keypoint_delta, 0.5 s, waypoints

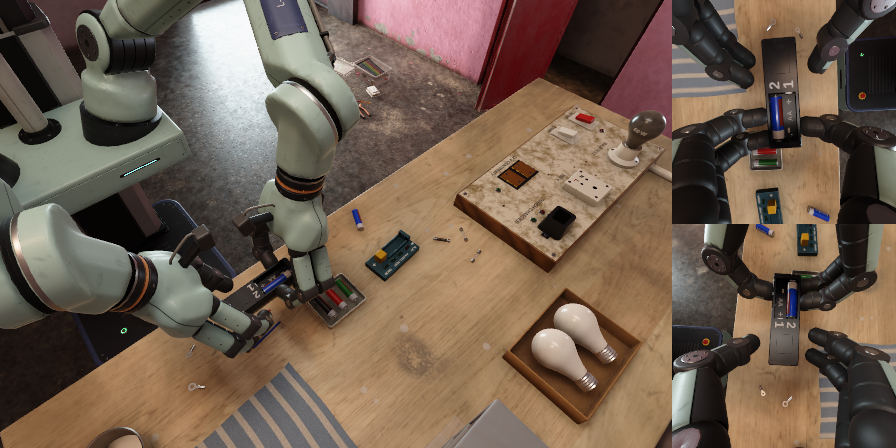R -144 515 262, 37 87 32, 65 0 -76, 62, tips 0 -43 176, 15 41 178, -15 41 178. L -88 528 310, -22 96 -19, -65 0 76, 31, tips 0 28 158, 15 -26 159, -15 -26 159. Camera 625, 0 78 62, 100 0 0

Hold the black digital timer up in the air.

R500500500507500493494500508t500505500i500495500m500495500 L501500500508499489490499511t500481490i500516493m500517493
